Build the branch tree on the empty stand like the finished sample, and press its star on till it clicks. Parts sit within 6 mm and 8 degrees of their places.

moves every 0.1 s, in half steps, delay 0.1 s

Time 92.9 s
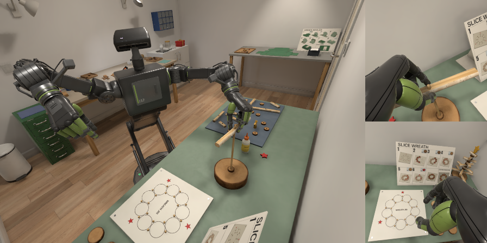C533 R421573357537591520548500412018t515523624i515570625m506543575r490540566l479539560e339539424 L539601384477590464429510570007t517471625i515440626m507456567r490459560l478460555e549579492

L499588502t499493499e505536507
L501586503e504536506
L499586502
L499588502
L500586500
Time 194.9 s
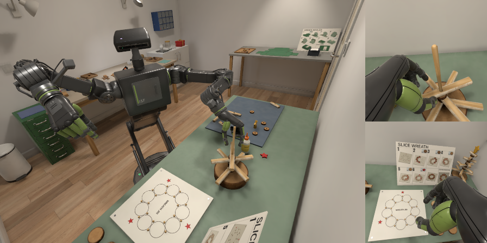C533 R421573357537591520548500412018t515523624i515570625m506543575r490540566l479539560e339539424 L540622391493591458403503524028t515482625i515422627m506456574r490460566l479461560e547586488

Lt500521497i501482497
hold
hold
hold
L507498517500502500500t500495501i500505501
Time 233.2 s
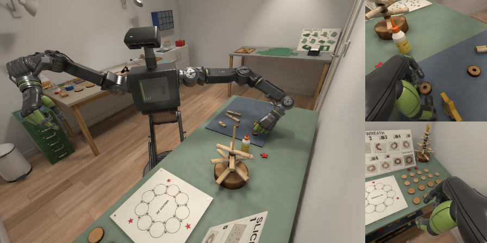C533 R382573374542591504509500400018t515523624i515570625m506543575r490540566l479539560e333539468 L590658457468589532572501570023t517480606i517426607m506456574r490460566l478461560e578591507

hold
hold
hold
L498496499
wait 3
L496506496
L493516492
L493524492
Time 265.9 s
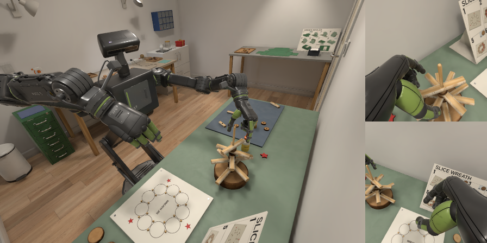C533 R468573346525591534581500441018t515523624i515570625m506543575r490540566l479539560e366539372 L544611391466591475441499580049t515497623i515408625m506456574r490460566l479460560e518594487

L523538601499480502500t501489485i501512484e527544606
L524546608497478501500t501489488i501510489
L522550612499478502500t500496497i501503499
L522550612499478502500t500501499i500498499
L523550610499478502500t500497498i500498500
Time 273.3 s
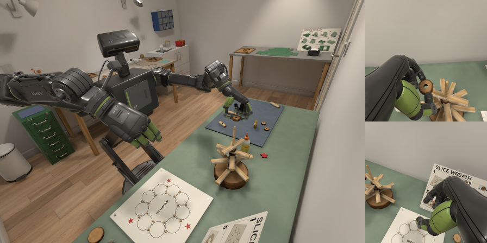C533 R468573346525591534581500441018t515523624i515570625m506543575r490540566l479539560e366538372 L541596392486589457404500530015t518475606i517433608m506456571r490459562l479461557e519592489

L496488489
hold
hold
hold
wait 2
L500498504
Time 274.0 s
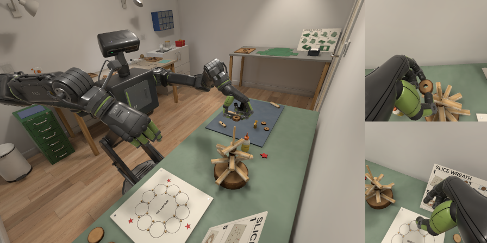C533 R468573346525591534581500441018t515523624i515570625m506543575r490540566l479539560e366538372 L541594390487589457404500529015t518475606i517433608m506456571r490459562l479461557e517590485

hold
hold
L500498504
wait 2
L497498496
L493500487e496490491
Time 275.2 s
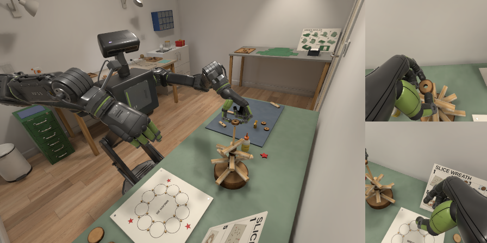C533 R468573346525591534581500441018t515523624i515570625m506543575r490540566l479539560e366539372 L538595384487589457404500529015t518475606i517433608m506456571r490459562l479461557e515588481

L499510502
L498510504
L498510504
hold
hold
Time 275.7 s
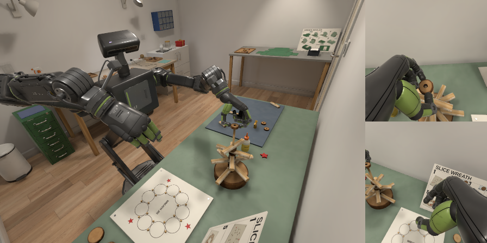C533 R468573346525591534581500441018t515523624i515570625m506543575r490540566l479539560e366539372 L538599383487589457404500529015t518475606i517433608m506456571r490459562l479461557e515590481

hold
L501508503
L501522503
L501542503
L499556502
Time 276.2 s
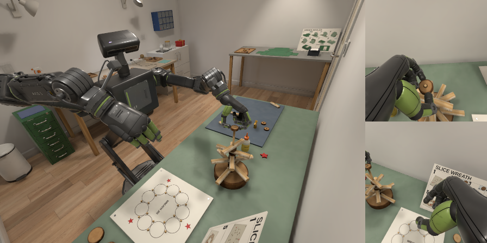C533 R468573346525591534581500441018t515523624i515570625m506543575r490540566l479539560e366539372 L538602383487589457404500529015t518475606i517433608m506456571r490459562l479461557e515592481

L498566504
L500564504
L501548503
L499530502
L498512504
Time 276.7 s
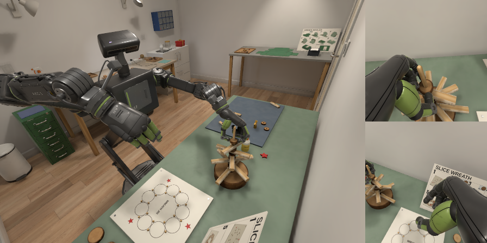C533 R468573346525591534581500441018t515523624i515570625m506543575r490540566l479539560e366539372 L538617383487589457404500529015t518475606i517434608m506456571r490459562l479461557e515602484

hold
L499498502
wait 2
Li500501500
Lt500501500i500499500
Lt500504501i500497500
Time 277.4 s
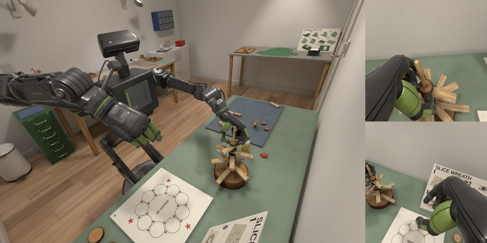C533 R468573346525591534581500441018t515523624i515570625m506543575r490540566l479539560e366539372 L538619383487589457404500529015t518475606i517433608m506456571r490459562l479461557e515603484

Lt499506502i499495500
Lt499504500i499494500m500500502r500500502l500500501
Lt499501499m500500503l500500502
Lr500500502
Lr500500502l500500502
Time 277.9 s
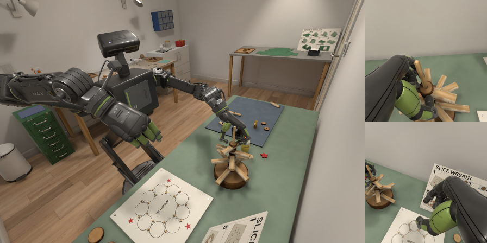C533 R468573346525591534581500441018t515523624i515570625m506543575r490540566l479539560e366539372 L538619383487589457404500529024t517480606i516426608m506457573r490459564l479461558e515603484

Lm500500501
L500496504
L502488510
L504478515r500501500
L506464523e512478513
L508456529
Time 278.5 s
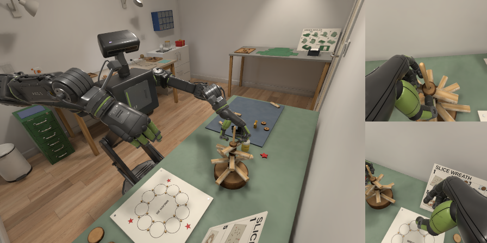C533 R468573346525591534581500441018t515523624i515570625m506543575r490540566l479539560e366539372 L538617385487589457404500529024t516480606i516426608m506457574r490460566l479461560e515603485

L505460525
L504474518
L502484510
hold
hold
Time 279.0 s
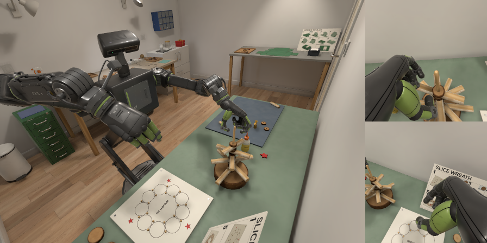C533 R468573346525591534581500441018t515523624i515570625m506543575r490540566l479539560e366539372 L540609389487589457404500529024t516480606i516426608m506457574r490460566l479461560e518598488

hold
Lt500502504i499497506
Lt501509513i498487514
Lt502520517i498476515
Lt498527512i500475508
Lt499521504
Lt498510499i501494499
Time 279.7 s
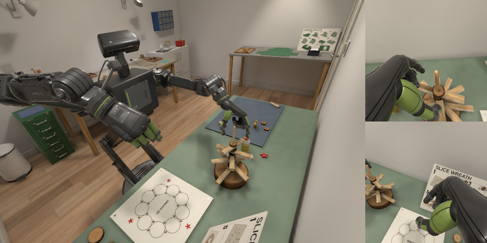C533 R468573346525591534581500441018t515523624i515570625m506543575r490540566l479539560e366539372 L540609389487589457404500529057t517500624i514400625m506457574r490460566l479461560e518598488

Lt499504499
hold
L500496504t499491501i500505502
L503496517500496500500t500484501i500512501
L508498538500490500500i500511501
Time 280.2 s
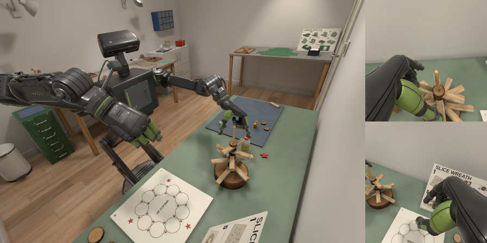C533 R468573346525591534581500441018t515523624i515570625m506543575r490540566l479539560e366539372 L540609390487589457404500529063t515506624i515398625m506457574r490460566l479461560e518598488

L515502568500482500500t500489500i500512500
L520502593500476500500t500486500i500512500
L524508613500470500500t500486500i500512500
L526512621500468500500t500488500i500512500e518518585
L527520624503466499500t500491500i500512500e513516589
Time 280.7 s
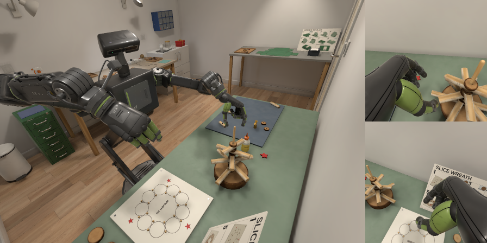C533 R468573346525591534581500441018t515523624i515570625m506543575r490540566l479539560e366539372 L545611412497589455400500508031t515484624i515419625m506457574r490460566l479461560e522603502

L528526622503466499500t500498500i500505500e507516589
L526532621502466501500t501486497i502515497m500500498r500499498l500500498
L527536619502466501500t500498499i500504499m500500501r499500500l501500500
L526540618502466501500t501487497i501514497m500500498r500500499l500500499
L526542616502468501500t499505501i499495501m500500501r500500501l500500501
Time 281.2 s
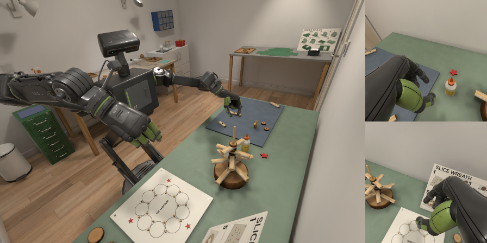C533 R468573346525591534581500441018t515523624i515570625m506543575r490540566l479539560e366539372 L553619443511590457403501477012t516472623i516434624m506457574r490460565l479461559e523608526

L526544616502468501500r500500501e481506591
L526546616502466501500
L526546614502466501500t500503501
L526544612503466499500
L526544614503466499500
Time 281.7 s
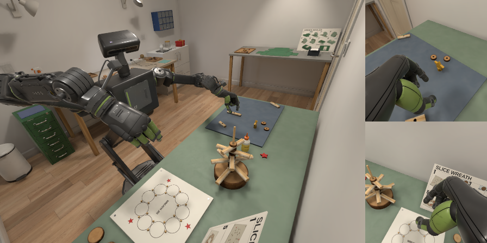C533 R468573346525591534581500441018t515523624i515570625m506543575r490540566l479539560e366539372 L560631475523590463414501449018t515477624i515430625m506457574r490460566l479461560e517610550

L526544614502468501500e466480572
L525544611502468501500e467474566
L524544608502468501500e468472558
L522548590502474501500e474480543
L518550567500482500500e481484529
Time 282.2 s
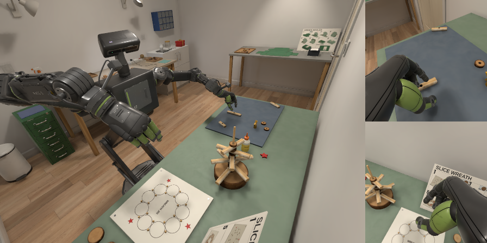C533 R468573346525591534581500441018t515523624i515570625m506543575r490540566l479539560e366539372 L568644505533590473433502426018t515477625i515430625m506457574r490460566l479461560e508605569

L512546542500490500500e487496516
L507536521e493506505
L503520508500498500500e498504499
hold
hold
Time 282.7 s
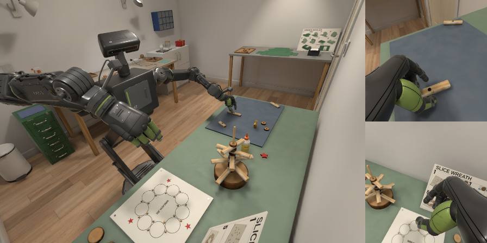C533 R468573346525591534581500441018t515523624i515570625m506543575r490540566l479539560e366539372 L571654513535590475438502421018t515477625i515430625m506457574r490460566l479461560e505604573

hold
hold
L498498499
L497498496
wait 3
L500508504
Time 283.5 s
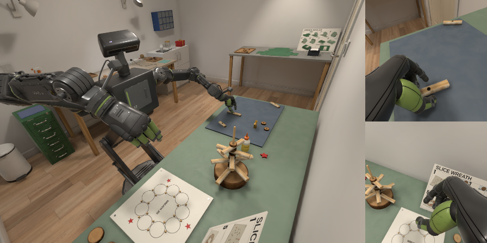C533 R468573346525591534581500441018t515523624i515570625m506543575r490540566l479539560e366539372 L570654512535590475438502421018t515477625i515430625m506457574r490460566l479461560e505604573

L503518508
L503524508
L501524507
L500522504
L499516502
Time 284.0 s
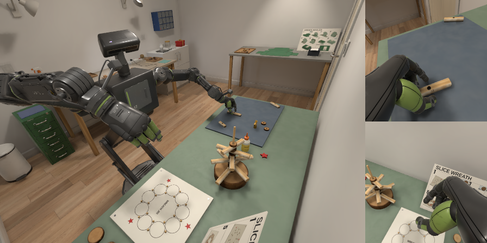C533 R468573346525591534581500441018t515523624i515570625m506543575r490540566l479539560e366539372 L571659514535591475438502421018t515477625i515430625m506457574r490460566l479461560e505605573

hold
hold
hold
L500502500t500494500i500503501
hold
Li500504500
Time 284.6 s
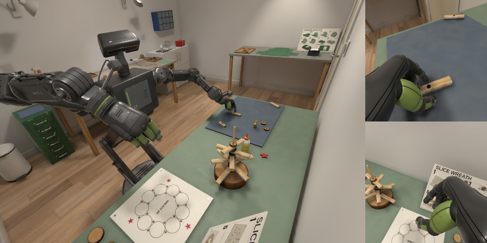C533 R468573346525591534581500441018t515523624i515570625m506543575r490540566l479539560e366539372 L571660514535590475438502421017t515476625i515430625m506457574r490460566l479461560e504606573

Lt499495500i500506500
Lt499495500i500506500
Lt499495500i500506500
Lt499494500i501507500
Lt499496499i500504499
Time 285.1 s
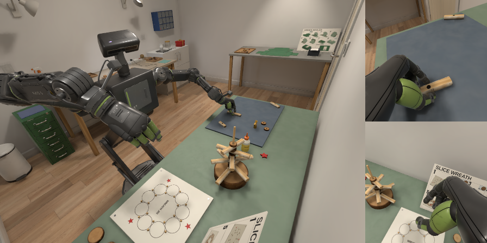C533 R468573346525591534581500441018t515523624i515570625m506543575r490540566l479539560e366539372 L571660514535590475438502421008t516470625i515437626m506457574r490460566l479461560e504606573

Lt499492497i501507497m500500498r500500498l500500498
Lt499491497i501507497m500500497r500500497l501500497
Lt499489497i501508498m500500497r500500497
Lm500500497r500500497l501499497
Lm500500497r500500497
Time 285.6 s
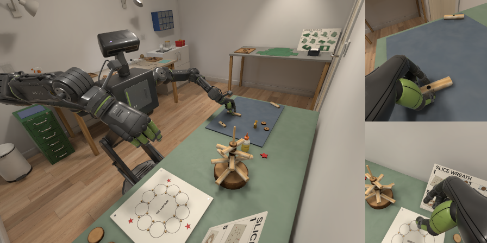C533 R468573346525591534581500441018t515523624i515570625m506543575r490540566l479539560e366539372 L571660514535590475438502421006t516469625i516439625m506456571r490460563l479461557e504606573

hold
Lm500500497r500499497l500500498
L499500502
L500486500m500500497l500499498
L500470496502502501500
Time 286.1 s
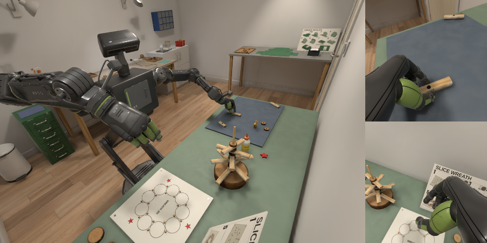C533 R468573346525591534581500441018t515523624i515570625m506543575r490540566l479539560e366539372 L571660514534590475438502421006t516469625i515439626m506456567r490459559l479460553e504606573

L500450478501504498500t501493498i501506498r500499499
L499440457501506498500m500500501r500499501l500500501
L501440431500508500500
L504444412500512500500m500500502l500501502
L504448399500514500500r500500501e541526422
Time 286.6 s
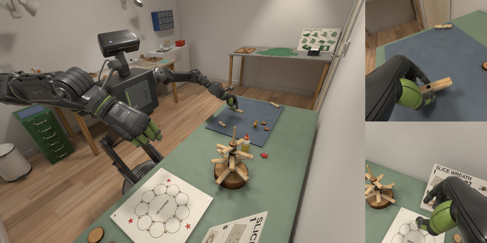C533 R468573346525591534581500441018t515523624i515570625m506543575r490540566l479539560e366539372 L572647502533591473434502425006t516469625i515438626m507456567r490458559l478459554e508607568

L505446393500514500500e544516412
L504444390500514500500
L503444392501514498500
L504444394499514497500
L504444394498514499500
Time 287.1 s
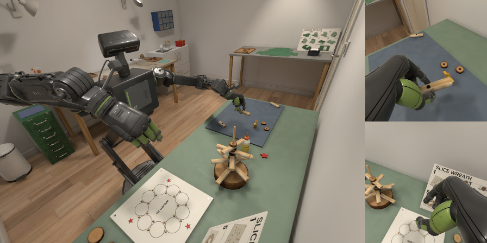C533 R468573346525591534581500441018t515523624i515570625m506543575r490540566l479539560e366539372 L573633473530591470425503434006t516469624i515438626m507456568r490458560l478460555e519612544

L503444392500514500500
L503444392501514498500e516468401
L500442393499514497500
L498442394498514499500
L491444394498514499500
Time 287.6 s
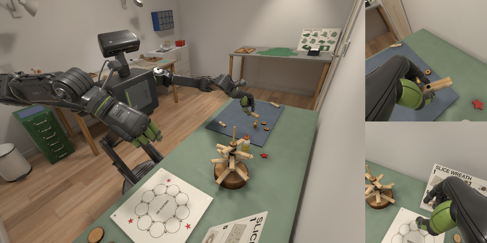C533 R468573346525591534581500441018t515523624i515570625m506543575r490540566l479539560e366539372 L574619443525591466417503445006t516469624i515438626m507456568r490458560l478460555e524606517

L482442397498516499500i501508498
L469442402498516499500t501492498m500500499l501500499
L456442406498516499500t501491498i501509498r499500499e481452419
L442444410498516499500t501492498i501508498m500499498e476456427
L432446417500516500500t501491498i501509497r500499498l500499499e471458429
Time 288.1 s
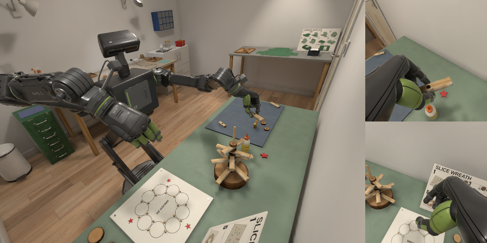C533 R468573346525591534581500441018t515523624i515570625m506543575r490540566l479539560e366539372 L566604415520591463410502457006t516468625i515438626m507456567r490458559l479460554e520594493

L423450426500514500500t501494499i501507498r500500499e469464437
L418452436498514499500m500501501r500500501
L417460447498512499500i501506499m500501502l500501501e472468457
L424462455498512499500e479454471
L444474469500508500500e484456483
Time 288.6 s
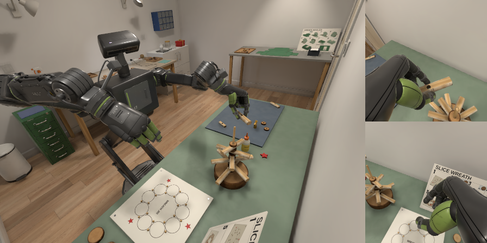C533 R468573346525591534581500441018t515523624i515570625m506543575r490540566l479539560e366539372 L545592396516590460405503469006t516469625i515438626m507456567r490458560l478460554e513585477

L464482482500506500500e488470487
L483492494
hold
hold
hold
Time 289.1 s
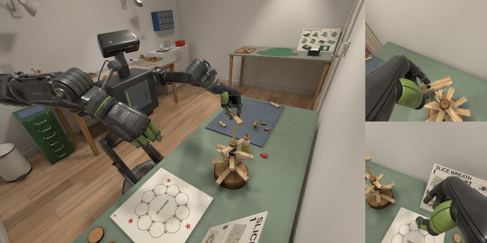C533 R468573346525591534581500441018t515523624i515570625m506543575r490540566l479539560e366538372 L539589392514590460404503472006t516469625i515438626m507456567r490458560l478460554e510578475

hold
hold
L500498504
L501498507
hold
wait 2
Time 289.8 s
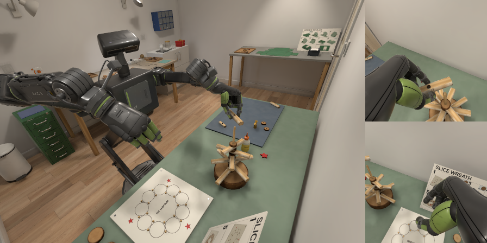C533 R468573346525591534581500441018t515523624i515570625m506543575r490540566l479539560e366539372 L539589393514590460404503472006t516469625i515438626m507456567r490458560l478460554e511578475

L497500492
L496502482
L495504475
L496504473e480486474
L496506478500498500500e481488484
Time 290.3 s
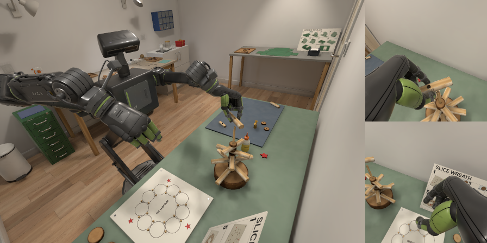C533 R468573346525591534581500441018t515523624i515570625m506543575r490540566l479539560e366539372 L538590388514590460404503472006t516469625i515438626m507456567r490458560l478460554e508578472

L496508485e486490484
L496512494e495494497
L500510500e501496503
L502510505e503500504
L498508504e502498505
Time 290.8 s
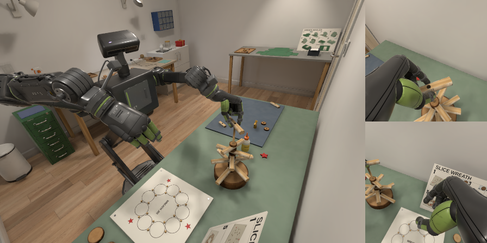C533 R468573346525591534581500441018t515523624i515570625m506543575r490540566l479539560e366539372 L538593385514590460404503471006t516469625i515438626m507456567r490458560l478460554e506575470

L499506502
hold
hold
L498498504
L498500504
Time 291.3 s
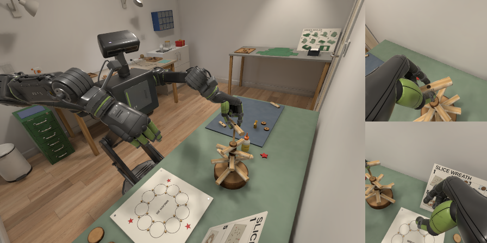C533 R468573346525591534581500441018t515523624i515570625m506543575r490540566l479539560e366539372 L538594385514590460404503471006t516469625i515438626m507456567r490458560l478460554e506575470

L498516504
L500536504
L501562503
L501578503
L501570503
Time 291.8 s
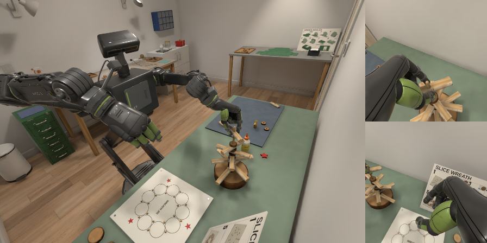C533 R468573346525591534581500441018t515523624i515570625m506543575r490540566l479539560e366539372 L538605385514591460404503471006t516469625i515438626m507456567r490458560l478460554e508580471

L499550502
L498524504
hold
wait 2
Lt500497499i500503499
Lt499500500i500500501
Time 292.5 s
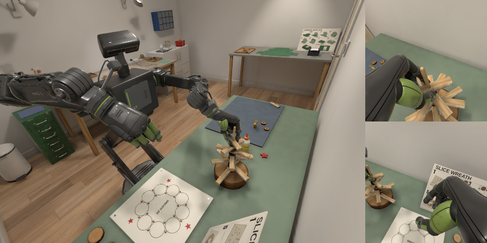C533 R468573346525591534581500441018t515523624i515570625m506543575r490540566l479539560e366539372 L538614385514590460404503472007t516469625i515437627m507456567r490458560l478460554e509587472

Lt500502500i500498500
Lt500504500i500496499
Lt500510500i500490499m500500502r500501502l500500501
Lt499509499i499492499m500501503r500502503l501501502
Lt499504499i500496499m500500505r500502503l501501504
Lt499500500r500501503
Lt499498500i500501500
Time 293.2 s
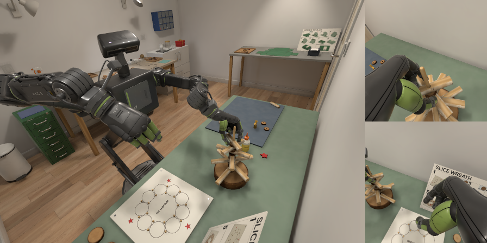C533 R468573346525591534581500441018t515523624i515570625m506543575r490540566l479539560e366539372 L538614385514591460404503472021t516479624i515429625m507457571r490460563l479461557e509587472

Lm500500502r500500502l500500502
L499492506t500499500
L498484513r500499501
L495472520e508482511
L494460526
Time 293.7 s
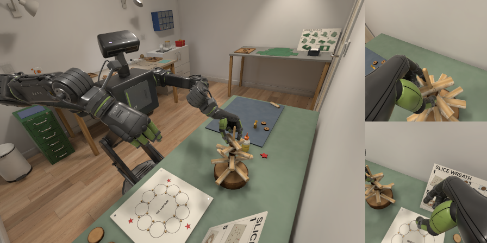C533 R468573346525591534581500441018t515523624i515570625m506543575r490540566l479539560e366539372 L537612386514591460404503471019t515477624i515429625m507457574r490460566l479461560e510587473

L493458528
L493466523
L495478513
L499490506
hold
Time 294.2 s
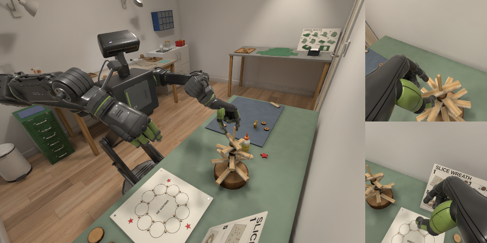C533 R468573346525591534581500441018t515523624i515570625m506543575r490540566l479539560e366539372 L536604391514590460404503472018t515477625i515429625m507457574r490460566l479461560e512582476

hold
Lt500501500i500499500
Lt500508502i499490502
L498498504t500521502i500480502
Lt500529499i500472499
Lt500526496i501477496
